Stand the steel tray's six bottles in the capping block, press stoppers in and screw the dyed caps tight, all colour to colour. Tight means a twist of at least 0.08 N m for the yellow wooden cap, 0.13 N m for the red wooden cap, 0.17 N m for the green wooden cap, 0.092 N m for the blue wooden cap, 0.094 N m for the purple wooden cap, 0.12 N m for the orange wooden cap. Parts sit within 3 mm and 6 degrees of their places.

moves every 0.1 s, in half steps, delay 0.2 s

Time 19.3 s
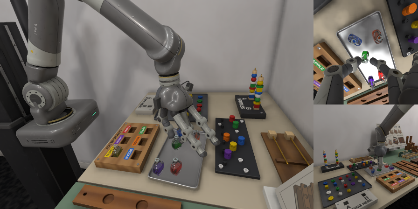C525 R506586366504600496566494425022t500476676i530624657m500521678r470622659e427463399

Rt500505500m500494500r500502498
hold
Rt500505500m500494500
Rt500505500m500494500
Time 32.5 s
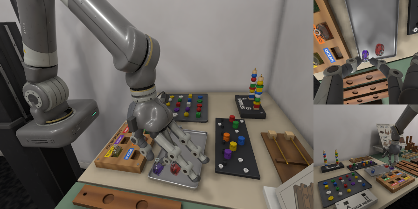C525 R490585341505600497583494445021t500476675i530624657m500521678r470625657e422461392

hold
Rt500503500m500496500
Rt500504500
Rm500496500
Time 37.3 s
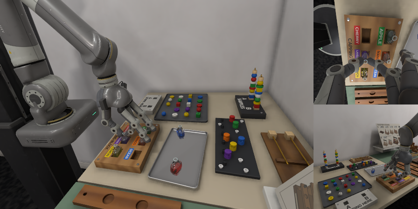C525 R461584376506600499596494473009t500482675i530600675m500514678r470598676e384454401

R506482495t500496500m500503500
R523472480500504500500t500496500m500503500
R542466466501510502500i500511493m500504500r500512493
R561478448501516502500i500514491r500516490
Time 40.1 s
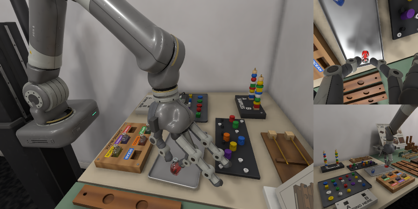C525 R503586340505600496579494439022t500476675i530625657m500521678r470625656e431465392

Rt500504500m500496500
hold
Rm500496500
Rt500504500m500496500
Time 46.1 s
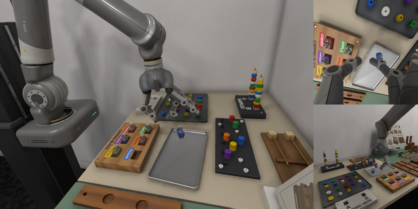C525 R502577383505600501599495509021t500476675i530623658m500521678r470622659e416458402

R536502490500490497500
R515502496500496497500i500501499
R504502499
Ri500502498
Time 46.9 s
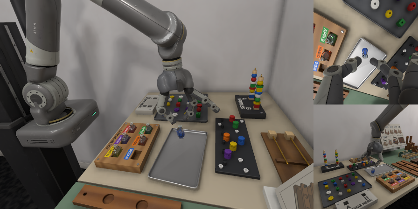C525 R511577381506600501598494519022t500476675i530623659m500522678r470624657e423461401

R500528500
R500534500
R500532500
R500522500
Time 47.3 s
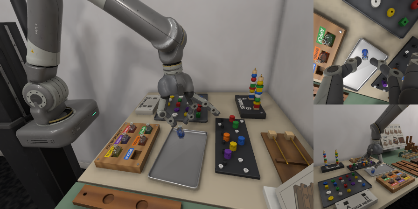C525 R511583381506600501598494519022t500476675i530623659m500522678r470624657e426462401

R499510498
R499504498
hold
hold
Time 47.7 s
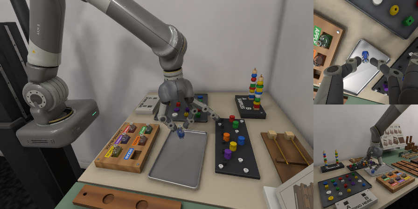C525 R511585381506600501598494519022t500476675i530623659m500522678r470624657e427463401

Rt500504500i500502498m500496500
hold
Rm500496500
Rt500504500m500496500
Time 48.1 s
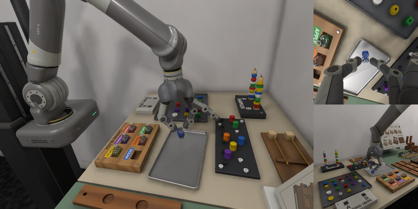C525 R511585381506600501598494519018t500478675i530622660m500519678r470624657e427463401

Rt500504500m500496500
Rm500496500
Rt500504500m500495500
Rt500502499m500496498
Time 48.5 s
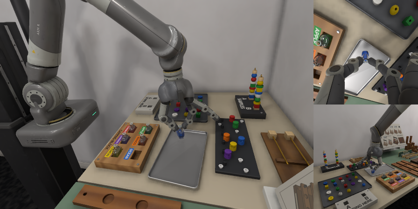C525 R511585381506600501598494519010t500482675i530622660m500516678r470624657e427463401

Rt500507497i500499500m500488495r500496504
Rt500512495i500496503m500481491r500493506
R498496501t500513495i500493506m500480491
R497482500t500513495i500494505m500480491r500492506
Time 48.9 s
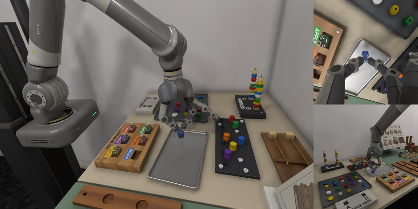C525 R511585381506600501598494519007t500483675i530617663m500514677r470621660e427463401

R484466489499506498500i500495503r500492506
R462454474499514498500i500496503r500492506
R437460460500522500500i500498502r500492505
R419480446501528502500r500492505
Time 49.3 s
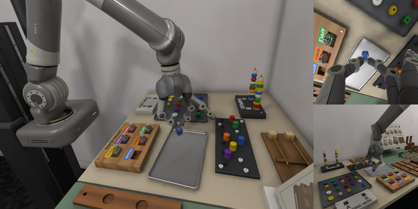C525 R507578378507600501599493514007t500484675i530608671m500514677r470612667e420460401

R411496440501532502500r500492505
R408500439500532503500i500498501r500492505
R411504443500530503500i500496502r500493504
R416508446498530501500
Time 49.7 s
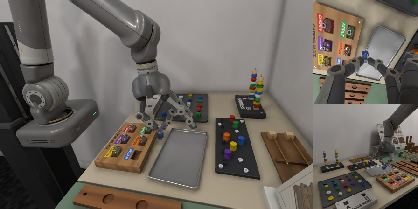C525 R488575366507600499599493491007t500484675i530608670m500514677r470603673e406456399

R434510457498524501500i500496502
R459514473500514500500i500495502r500498500
R482514486501506502500
R494508495500502503500i500495502r500498501
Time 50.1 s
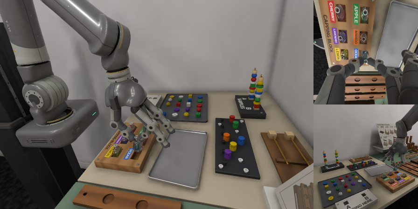C525 R474577356507600498596493473007t500484675i530602673m500514677r470598675e397455399

Ri500494502r500498501
hold
hold
hold
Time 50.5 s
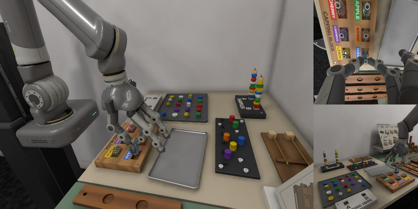C525 R473578356506600498596494472007t500484675i530595676m500514677r470596676e398455398

hold
hold
hold
R500510500
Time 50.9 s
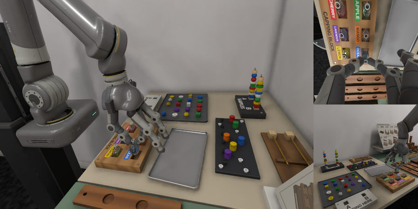C525 R473578356506600498596494473007t500484675i530594676m500514677r470595676e398455398

R500520500
R500524500
R500524500
R500522500
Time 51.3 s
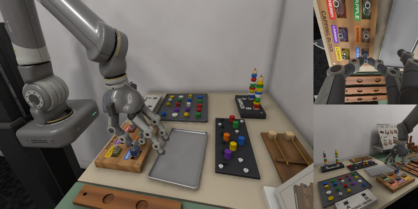C525 R473581356506600498596494472007t500484675i530594676m500514677r470595676e400455398

R500520500
R500512500
hold
hold
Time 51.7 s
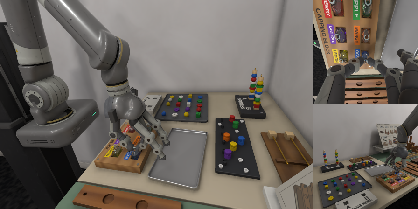C525 R473584356506600498596494473006t500484675i530594676m500514677r470595676e403455398

Rt500506497m500490496
R500500500t500501500m500499500
Rt500498500m500501500
R500498500t500497500m500503500
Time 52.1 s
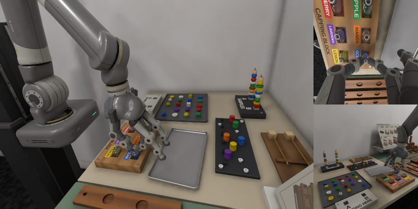C525 R473584356506600498596494473008t500483675i530594676m500514678r470595676e403455398

R500492500t500496500m500503500
R500482500t500495500i500509496m500505500r500508496
R500468500i500519490r500517491
R500458500r500517490
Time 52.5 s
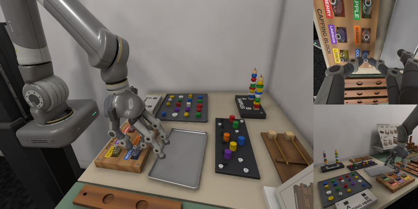C525 R473582356506600498596494473015t500480675i530595675m500518678r470596676e401455398

R500464500i500519488m500502500r500516489
R500478500i500513491r500514489
R502492499i500510492r500512491
Ri500505495
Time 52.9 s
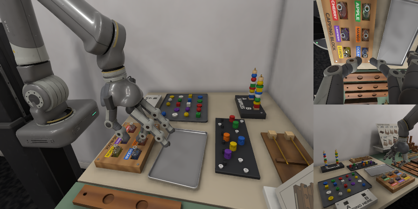C525 R473574356506600498596494473021t500477675i530619662m500521678r470616663e395454399

R500502500r500504497
Ri500505496
Rt500499500i500505496
Rt500489504m500510503
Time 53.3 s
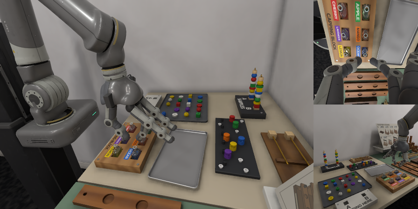C525 R473574356506600498596494473021t500477675i530620661m500521678r470625657e395454399

Rt500467508m500532506
Rt500445504m500554503
Rt500445499i500501499m500558497
Rt500456493m500541494
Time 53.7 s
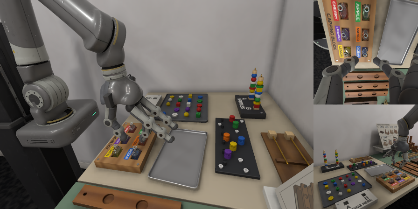C525 R473574356506600498596494473074t500451683i530624657m500549684r470625657e395454399

hold
Rt500487495
Rt500494498
R502502499500502500500t500501499m500497500
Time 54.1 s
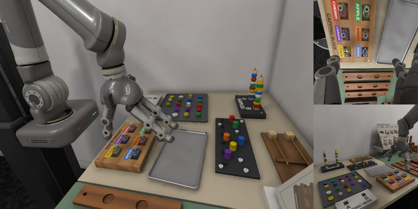C525 R473574356506600498596494473152t500410677i530625657m500589679r470625657e395454399

R509502498500508500500t500511500m500489500
R522502496500516500500m500489500
R544502494500530500500t500510499m500490499
R561504491500544500500t500508499m500490499
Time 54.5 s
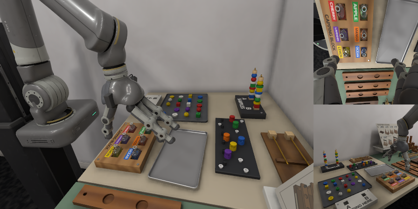C525 R475574355506600498594494466140t500417677i530625657m500580679r470625657e398455399

R583504487500562500500t500507499m500490499
R601502483501576502500t500506500m500489500
R612502482502582499500t500507500m500488500e605530503
R614502481502584499500t500507500m500487500
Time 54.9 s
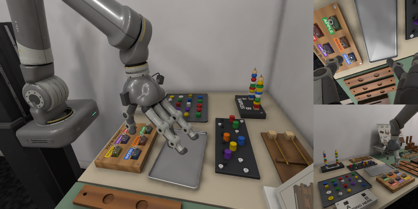C525 R493574352503600496569495428120t500425676i530625657m500568678r470625657e415458397

R615502482500584500500t500508500m500488500
R617502481499586498500t500508500m500488500
R615502480500586497500t500509500m500488497
R614502481500584497500t500509500m500488493
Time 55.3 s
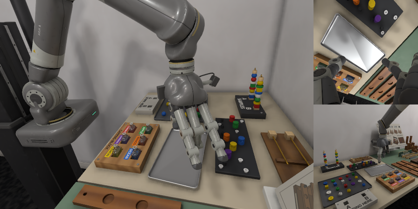C525 R518574348499600496511496401098t500433676i530625657m500554678r470625657e440469398

R608506480500580497500t500509500m500488488
R601512483500576497500t500510500m500487485
R577530486500558497500t500510500m500489489
R553550490500538497500t500510499m500490494
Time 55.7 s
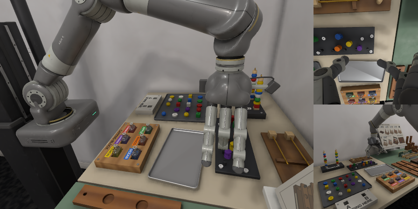C525 R542574344497600497450496413071t500443676i530625657m500537666r470625657e461488396

R528546494499520496500t500511492m500491498
R509534496499508496500t500512487m500487499
R500518500t500512483
R499508498t500512488m500495500
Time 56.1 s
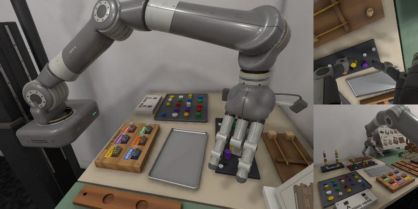C525 R550583343498600498435497424045t500456670i530625657m500525660r470625657e468497394

Rt500509493m500497500
Rt500507497
Rt500505500
Rt500505501m500499500
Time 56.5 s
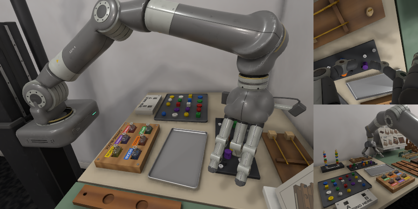C525 R550584343499600498435498424027t500469657i530625657m500519660r470625657e468497395

Rt500507501
Rt500506500
Rt500506500
Rt500505500
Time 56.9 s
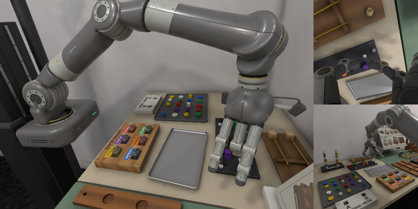C525 R550584343499600498435498424020t500475658i530625657m500518660r470625657e467497395

Rt500501499i500499500m500498499
Rt500503498i500497503m500493497r500497502
Rt500501499i500500499m500498499r500499500
Rt500504498i500496503m500495498r500498502
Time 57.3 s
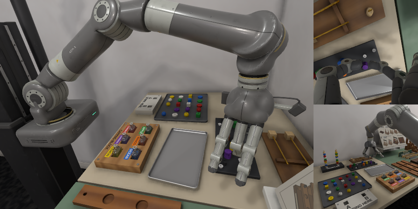C525 R550584343499600498435498424014t500478658i530624658m500516659r470624658e467497395

Rt500501501i500500499m500504502r500502498
R498510501498502501500i500503497r500502499
R498520501i500503497
R500530503501504502500r500504497
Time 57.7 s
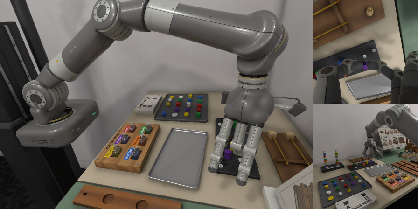C525 R549585343499600497434497425012t500480657i530618663m500515659r470622659e468497395

R498536501501506502500i500503497r500503497
R498538501500504500500i500504496
R498536501
R500528500
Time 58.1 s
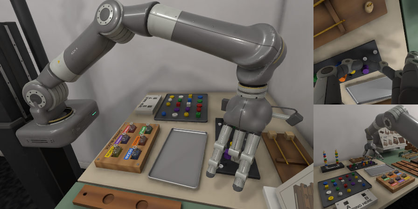C525 R549592343498600498432497427014t500480658i530616664m500517660r470625657e469499395

R500518500
R500508500i500506495
hold
hold
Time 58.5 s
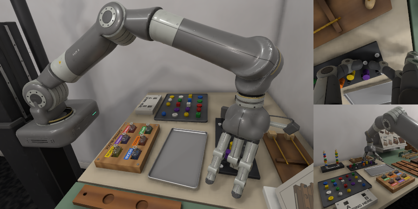C525 R549596344498600498432497427014t500480658i530616665m500517660r470625656e470501395

Rt500505500i500508493m500495500
hold
Rt500505500i500506495m500495500
Rt500504500m500495500
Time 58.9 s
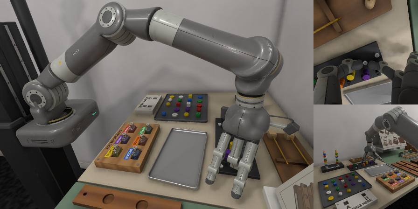C525 R549596343498600498432497427008t500483658i530621660m500514660r470625656e470501395

Rt500504500m500495500
Rt500500499m500498499r500499501
Rt500501498i500496503m500496497r500493506
Ri500492507
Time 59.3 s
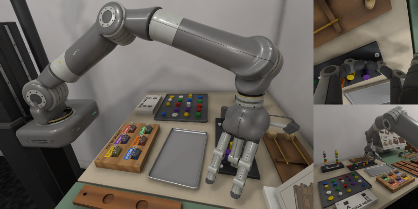C525 R549595343498600498432497427001t500486658i530625657m500511660r470625656e470500395

R498496501t500503499m500496498r500493506
R497484500i500492506r500492506
R484466502500492500500i500493505r500492506
R462452506500482500500i500495504r500492506
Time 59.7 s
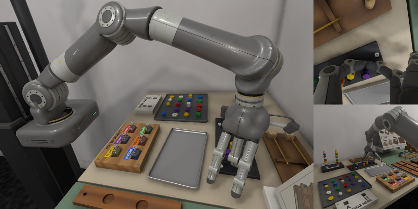C525 R549594344498600498432497427001t500486657i530617664m500510659r470617663e469500395

R436454511500470500500i500493505r500492505
R409468517500456500500r500493505
R392482520501448502500i500498501
R386488519500446503500i500499500r500495502
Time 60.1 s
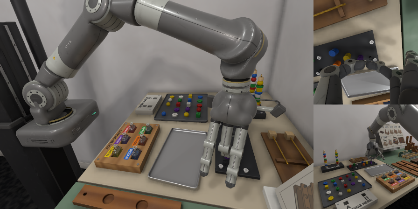C525 R536585346499600497451497413000t500486658i530609670m500510659r470607670e458484399

R385490520500446503500i500499500r500499500
R386490522500446503500i500497502
R386490519500446503500i500495503r500497501
R386492519501444502500
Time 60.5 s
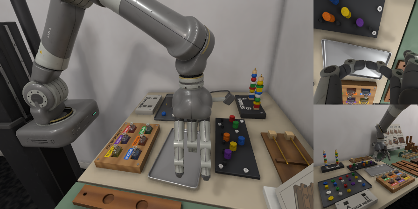C525 R511582350500600497490497401000t500486658i530607670m500510659r470604672e437467400

R386492519501444502500
R385490518500446503500
R386490519500446503500
R386490519500446503500
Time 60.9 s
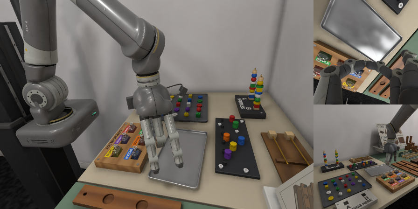C525 R485580355502600497532496405000t500486658i530603673m500510659r470600673e413457399

R397492516500450503500
R411496515501458504500
R433502511501470504500
R459508506501480502500
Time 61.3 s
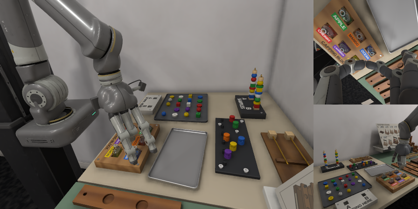C525 R463578359503600497565496424000t500486658i530603673m500510659r470600673e388454399

R481508502501490502500
R493506500
hold
hold
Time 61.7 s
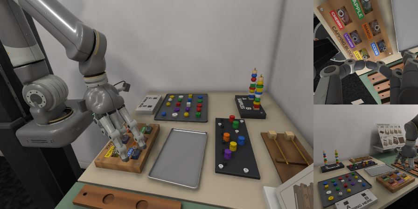C525 R457579360503600498573497431000t500486658i530603673m500510659r470600673e383454399

hold
R502510499
R502518499
R500524500
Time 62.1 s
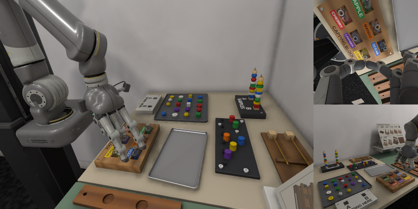C525 R457579360502600498572497431000t500486658i530603673m500510659r470600673e384454399

R500524500
R500518500
R501514502
R500510500
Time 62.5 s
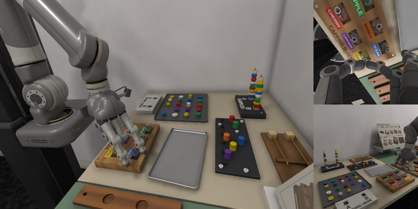C525 R457584360502600498572497431000t500486658i530603673m500510659r470600673e388454399

R500510500
hold
R500510500
hold
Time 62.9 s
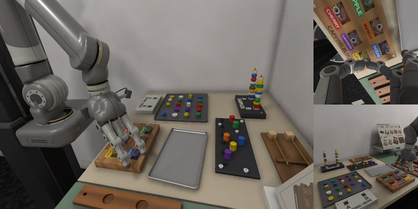C525 R457584360502600498572497431001t500486657i530603673m500510659r470600673e388454399

hold
R500498500
R500486500
R500476500
